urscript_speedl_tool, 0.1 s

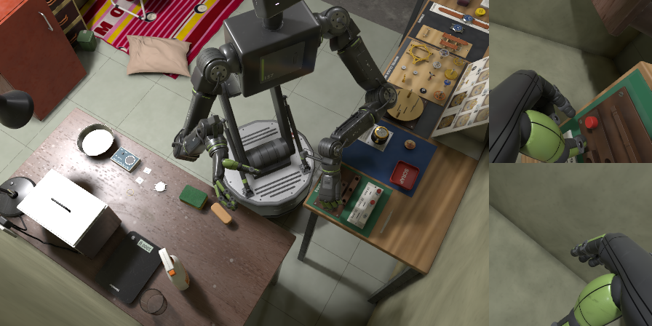R -35 1123 479, 83 7 -56, -55 -6 -83, 96, tips 15 -12 123, 21 106 124, 4 106 125, -13 107 122, -28 104 102. L 266 1489 574, 39 90 -16, 39 0 92, 13, tips 15 -27 125, 15 -67 125, 6 -44 74, -10 -41 66, -21 -40 59. Base. Camera 2338, -3 90 44, 100 3 0

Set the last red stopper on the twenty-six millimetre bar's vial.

speedl(in_tool([0.000, 0.000, 0.000, 0.00, 0.00, 0.00]), a=5) # right
rq_move(0) # right
set_thumb([0.000, 0.000, 0.000]) # right
set_index([0.000, 0.000, 0.000]) # right
set_middle([0.000, 0.000, 0.000]) # right
set_ring([0.000, 0.000, 0.000]) # right
set_little([0.000, 0.000, 0.000]) # right
speedl(in_tool([0.002, 0.001, -0.005, 0.00, 0.00, 0.00]), a=5) # left
rq_move(220) # left
set_thumb([0.000, 0.000, 0.000]) # left
set_index([0.000, 0.000, 0.000]) # left
set_middle([0.000, 0.000, 0.000]) # left
set_ring([0.000, 0.000, 0.000]) # left
set_little([0.000, 0.000, 0.000]) # left
set_base([0.000, 0.000, 0.00])
